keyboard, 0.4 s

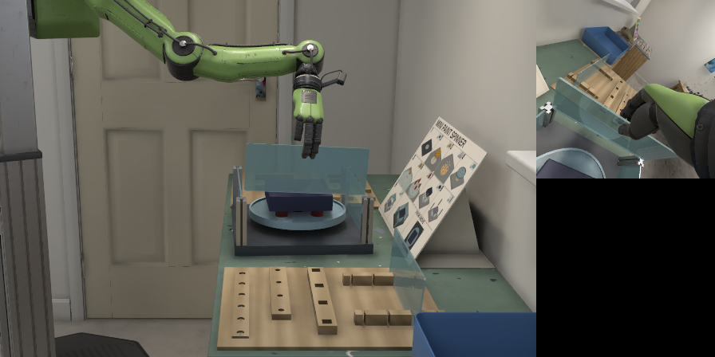R 94 382 1617, -11 99 -1, 3 0 -100, 0, tips 15 40 125, 24 54 125, 6 54 126, -10 43 56. Base. Camera 627, 0 27 96, 100 -1 0

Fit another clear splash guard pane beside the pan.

> f7 i1 j1
